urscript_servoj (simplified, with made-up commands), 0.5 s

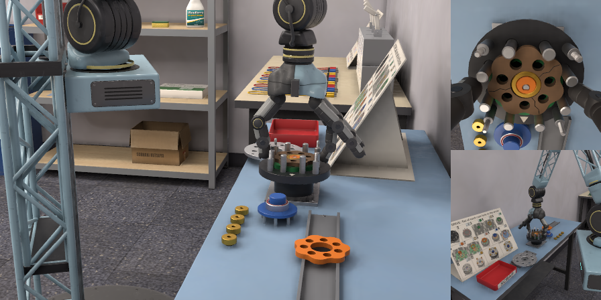R joints 47 25 3 128 -2 27 -19, 413 -351 94, 0 0 -100, 91 -41 0, 96, tips 0 -61 176, 30 124 157, 0 58 178, -30 124 157. Torso joints 485. Camera 21 -1410 426, 22 93 -28, 97 -23 0
servoj([0.8227, 0.4301, 0.0464, 2.2336, -0.0419, 0.4788, -0.3242])
rq_move(95)
set_thumb([0.000, -0.061, 0.176])
set_index([0.030, 0.124, 0.157])
set_middle([0.000, 0.058, 0.178])
set_ring([-0.030, 0.124, 0.157])
set_torso([0.485])

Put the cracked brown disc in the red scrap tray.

servoj([0.8224, 0.4416, 0.0458, 2.2378, -0.0422, 0.4603, -0.3247])
rq_move(114)
set_thumb([0.000, -0.054, 0.176])
set_index([0.030, 0.124, 0.158])
set_middle([0.000, 0.051, 0.178])
